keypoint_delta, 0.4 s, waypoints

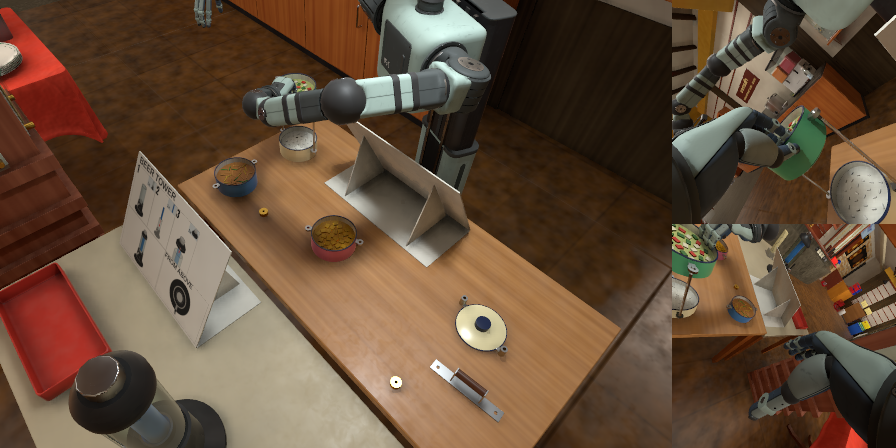R -355 631 1321, -1 100 -1, -24 -1 -97, 81, tips 13 -10 103, 18 89 104, 3 90 105, -11 90 102. L -107 736 1056, 19 85 50, -26 53 -81, 0, tips 16 -35 104, 18 -47 105, 2 -43 105, -11 -44 103. Base. Camera 979, 2 77 63, 100 -2 0

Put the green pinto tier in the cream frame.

R500500500 L500589500499498504500497504t498473486i498518492m502508495r501504497 B500500500
